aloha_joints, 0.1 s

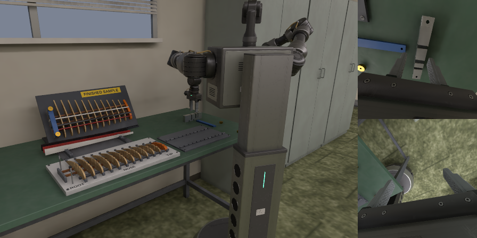R joints -49 140 30 110 -52 19 142, 493 -387 1029, 0 0 -100, 13 -99 0, 110. L joints 91 1 -114 62 -70 12 82, 605 78 897, -1 0 -100, 94 34 0, 46. Torso joints 773. Base. Camera -1100 656 1383, 92 -25 -29, -26 -96 0
[1.593, 0.024, -1.985, 1.079, -1.214, 0.216, 1.438, 0.42, -0.853, 2.438, 0.531, 1.915, -0.915, 0.330, 2.480, 1.00, 0.773, 0.000, 0.000, 0.000]

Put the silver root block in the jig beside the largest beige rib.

[1.586, 0.002, -1.985, 1.023, -1.222, 0.229, 1.460, 0.42, -0.854, 2.439, 0.531, 1.915, -0.915, 0.330, 2.480, 1.00, 0.773, 0.000, 0.000, 0.000]
